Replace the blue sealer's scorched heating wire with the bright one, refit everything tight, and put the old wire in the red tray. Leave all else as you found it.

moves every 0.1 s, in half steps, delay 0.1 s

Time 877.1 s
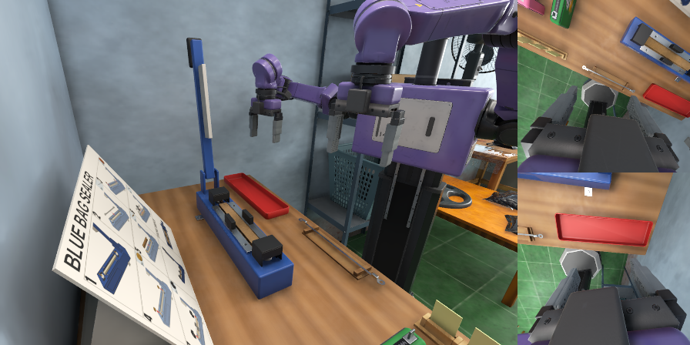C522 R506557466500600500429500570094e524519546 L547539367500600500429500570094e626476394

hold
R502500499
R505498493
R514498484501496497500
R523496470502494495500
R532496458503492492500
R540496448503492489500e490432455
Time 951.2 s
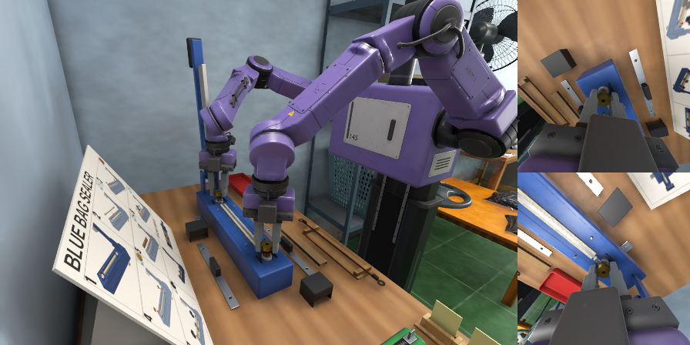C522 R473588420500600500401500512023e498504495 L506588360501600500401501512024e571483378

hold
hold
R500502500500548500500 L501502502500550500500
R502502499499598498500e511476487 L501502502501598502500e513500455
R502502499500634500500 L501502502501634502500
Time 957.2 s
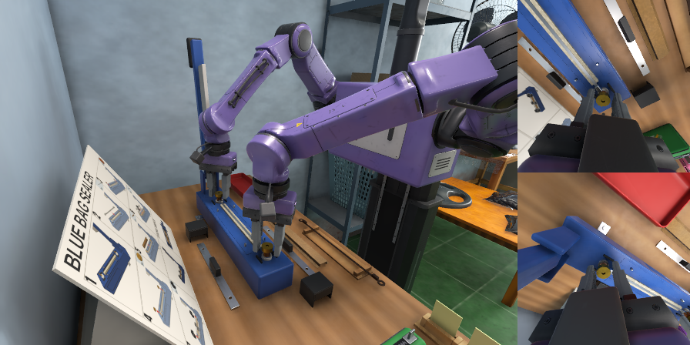C522 R473589420500600500600500492032e523482464 L506589360500600500600500492034e580497344

R500498500500354500500 L500500500500354500500
R500498500500354500500e456512554 L501498497500352500500
R500500500500354500500 L501498497500352500500
R500500500500354500500 L500498500500354500500
R498500501500354500500e460524550 L500500500500354500500e486474550
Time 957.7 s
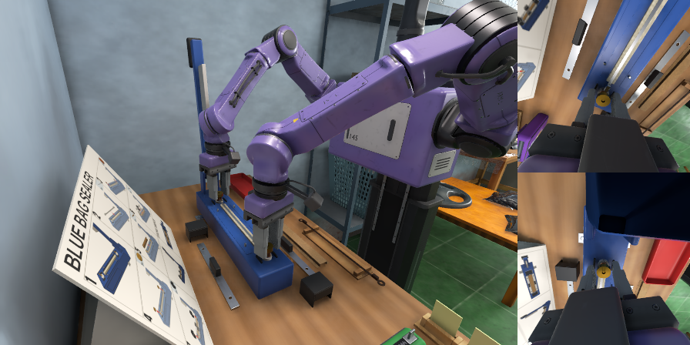C522 R473589420500600500551500586032e514485475 L506589360500600500551500586032e577489355

R500500500500354500500 L500500500500354500500
R500500500498354501500 L500500500500354500500
R500500500500354500500e463534546 L500500500500354500500
R500500500500354500500 L500500500500354500500
R500500500500354500500 L500500500500354500500
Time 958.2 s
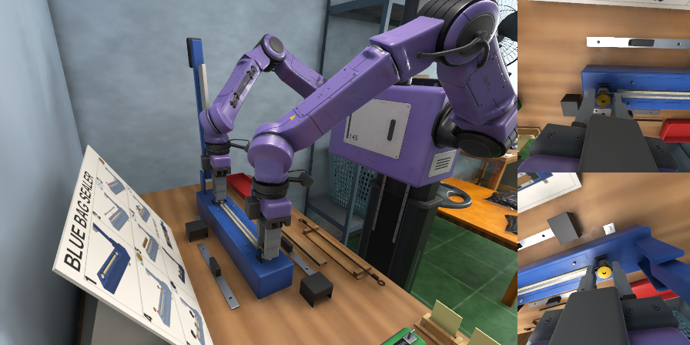C522 R473589420500600500446500584032e505491485 L506589360500600500446500584032e573484367

R500500500500354500500e473540539 L500500500500354500500
R500500500500362500500 L500500500501362502500
R500500500500402500500 L500498500501402502500
L500498500500450500500
R500498500500484500500
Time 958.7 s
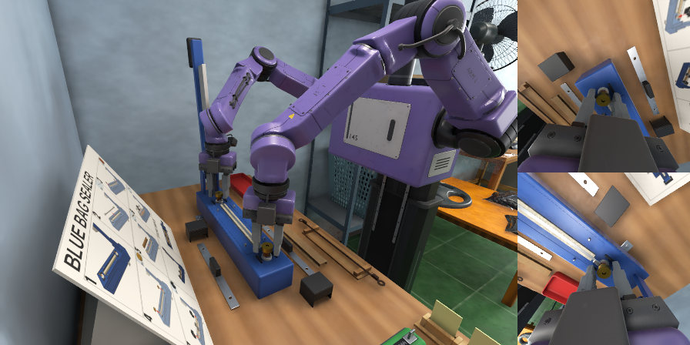C522 R473589420500600500401500513032e501498491 L506589360500600500401500513032e571483377

hold
R500500500
R500500500500510500485 L500500500500508500485
R500500500500550500500e506490490 L500500500500550500500
R502500499500596500500 L502500499500596500500
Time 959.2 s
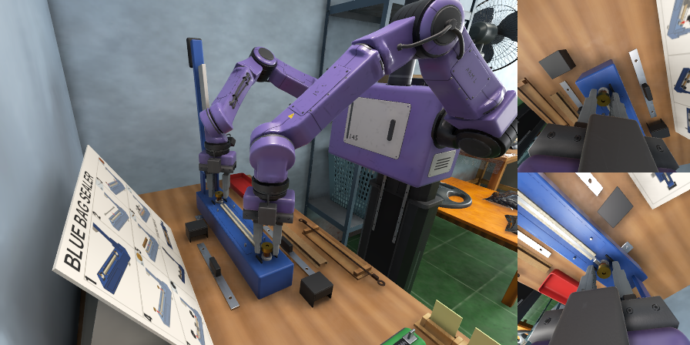C522 R473589420500600500402500520032e501497490 L506589360500600500402500520022e571483377

R502500499500630500500 L500500500500632500500
R502500499500642500500e527462466 L500500500500644500500
R500498500500646500500 L500500500500646500493
R500500500500648500500 L500500500500646500500e518516430
R500500500500648500500 L500500500502646499500
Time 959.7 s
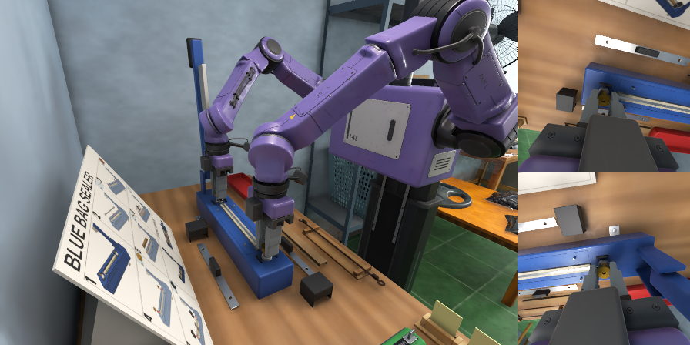C522 R473589420500600500458500591023e506491485 L506589360500600499458501591022e573484368

R500498500500646500492e533470456 L500500500502646499500
R500498500500646500500 L500500500502646499500
R500498500500646500500 L501500502502646499500
R500498500500646500500e540480450 L501500502502646499500
R500498500503646501500 L501500502502648499500
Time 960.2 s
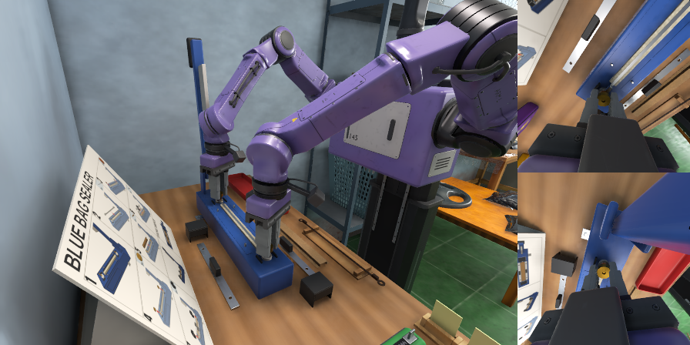C522 R473589420500600499571500571022e515483472 L506589360500600499571500570022e577490352

R500498500503646501500 L501500502502648499500
R500498500502648499500e540492450 L501500502503646501500
R500498500500648500500 L501500502503646501500
R501498502500638500500 L501500502500638500500e513544460
R501498502501596502500 L501500502500598500500
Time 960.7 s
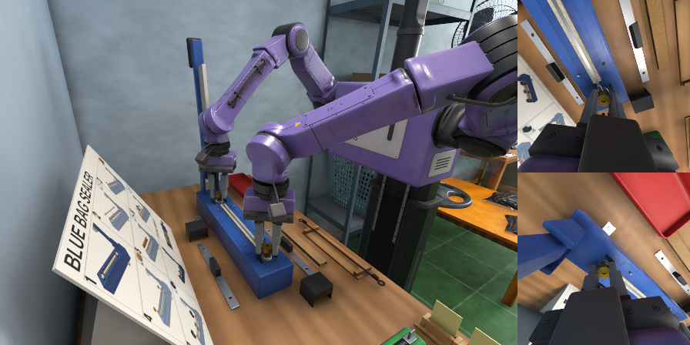C522 R473589420500600500598500478022e522482464 L506589360500600500598500478022e580497344

R501498502501542502510 L501500502500542500510
R501498502500466500500 L501500502500466500500
R501498502500406500500e474500532 L501500502502406499500
R500500500500370500500 L500500500500370500500
R500502500500356500500e458506549 L498500501500356500500
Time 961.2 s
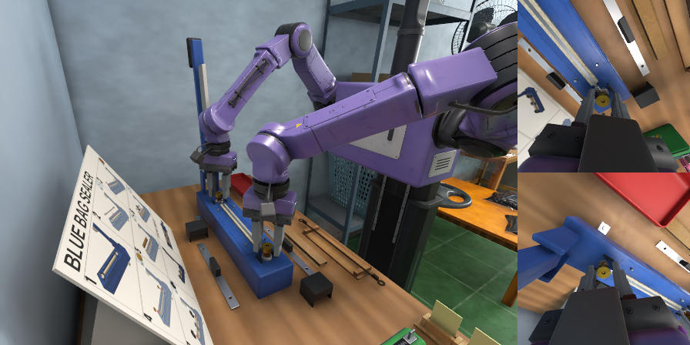C522 R473589420500600500600500492032e522482464 L506589360500600500600500492032e580497344

R500500500500354500500 L500500500500354500500
R500500500500354500500 L500498500500354500500e489464544
R500500500500354500500 L502498499500354500500
R500500500500354500500e460520552 L500500500500352500500
R498500501500354500500 L500500500500352500500
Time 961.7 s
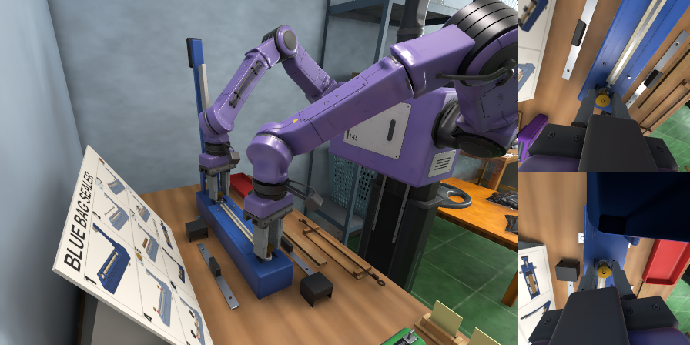C522 R473589420500600500551500586032e514485474 L506589360500600500552500586032e577489354

R500500500498354501500 L500500500500354500500
R500500500498354501500e462530549 L500498500500354500500
R501500502500354500500 L500498500500354500500
R500500500500354500500 L499498498500354500500
R498498501500354500500e469540541 L499500498500354500500e486490555
